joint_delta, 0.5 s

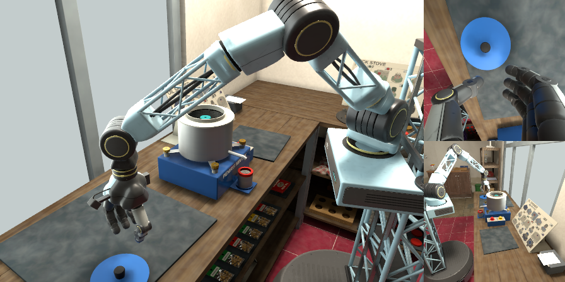R joints -50 49 -29 86 26 52 48, 716 388 128, 2 -2 -100, 82 -57 2, 42, tips 0 -35 175, 30 31 178, 0 31 178, -30 31 178. Torso joints 478. Base. Camera 376 1023 755, 17 -87 -46, -98 -20 1

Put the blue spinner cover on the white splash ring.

R486570514412507505552502t500500501i500502500m500502500r500502500 B500500500
